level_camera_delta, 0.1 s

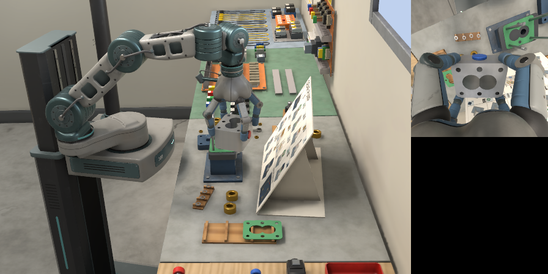R 45 678 1436, 0 100 4, 93 -1 38, 111, tips 0 -65 157, 65 0 158, 0 65 157, -65 0 158. Base. Camera 1713, -2 44 90, 100 5 0

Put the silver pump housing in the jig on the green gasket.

R487488560499486499485t500525497i463500494m500461493r537500494 B500500500
